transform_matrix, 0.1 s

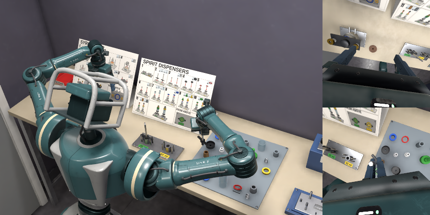R 472 -207 1042, 41 29 -87, 58 -82 0, 7. L 467 333 1121, 0 0 -100, 0 -100 0, 110. Base. Camera -631 -781 2175, 64 45 -62, 53 -85 -7
right matrix: 0.709 0.576 0.407 0.472 0.500 -0.817 0.286 -0.207 0.497 0.001 -0.868 1.042; gripper: 0.007
left matrix: 1.000 0.002 0.001 0.467 0.002 -1.000 0.000 0.333 0.001 0.000 -1.000 1.121; gripper: 0.110
base: 0.000 0.000 0.000

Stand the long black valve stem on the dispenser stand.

right matrix: 0.622 0.697 0.357 0.448 0.605 -0.717 0.346 -0.165 0.497 0.001 -0.868 1.041; gripper: 0.004
